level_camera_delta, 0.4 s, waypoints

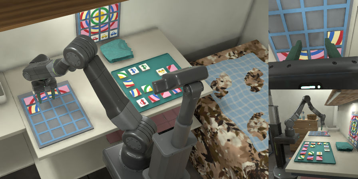R -341 1395 1189, 2 100 -7, -88 -1 -47, 58. Base. Camera 1473, 5 74 68, 100 -7 0

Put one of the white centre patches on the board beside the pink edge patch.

R646497547502501500500 B500500500
